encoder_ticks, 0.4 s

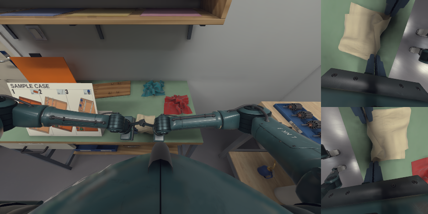R joints 63 18 -99 103 40 -71 5, 403 24 29, 33 17 -93, 94 -3 33, 2. L joints 76 44 -116 115 42 -53 -1, 414 143 28, 34 -16 -93, -94 2 -35, 5. Torso joints 470. Base. Head 0 48. Camera 108 0 576, 67 0 -74, 0 -100 0
2760,2249,923,3217,2502,1239,2102,2,2918,2551,734,3357,2520,1447,2034,5,470,0,0,2048,2048,2594

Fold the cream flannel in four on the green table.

2753,2249,919,3222,2491,1238,2109,0,2905,2556,732,3367,2488,1442,2052,7,470,0,0,2048,2049,2594
